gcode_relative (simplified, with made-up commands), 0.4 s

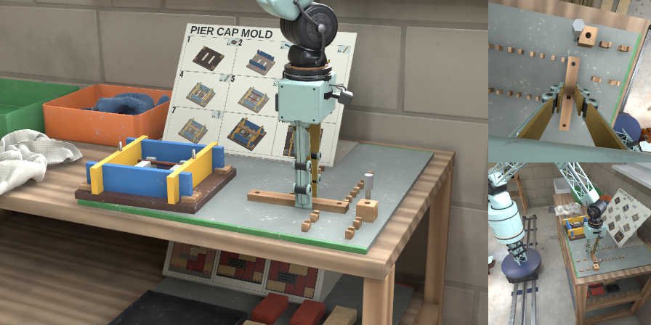R 208 -900 38, 0 0 -100, -84 55 0, 27. Base. Camera -1164 -519 603, 93 -17 -33, -19 -98 -2

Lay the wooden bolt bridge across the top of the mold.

G91 G1 X0.8 Y1.8 Z23.4 A0.0 B0.0 C0.0 S16.2
